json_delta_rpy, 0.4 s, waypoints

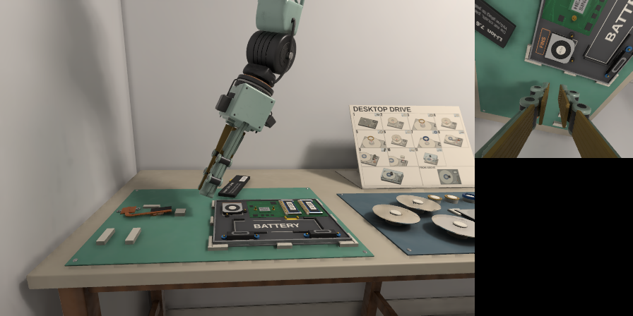R 499 -490 81, 42 11 -90, -20 98 3, 20. Base. Camera 469 56 288, -7 -97 -25, -100 7 1

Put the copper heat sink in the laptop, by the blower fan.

{"arm": {"position": {"x": -0.4, "y": -0.1, "z": 0.2}, "rotation": {"roll": 0.0, "pitch": -0.1, "yaw": 0.0}}, "base": {"forward": 99.6, "left": 0.0, "turn_left": 0.0}}
